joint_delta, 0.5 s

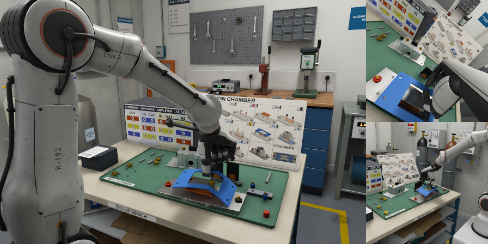R joints 16 1 120 14 29 -39, 596 -99 83, 0 0 -100, 100 -3 0, 3, tips 25 48 155, 26 81 157, 9 64 89, -14 60 80, -31 60 72. Torso joints 439. Base. Camera -169 -343 491, 88 40 -27, 40 -91 -3

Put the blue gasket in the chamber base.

R477527505511455527497t501508496i501493497m500500500r500500500l501499501
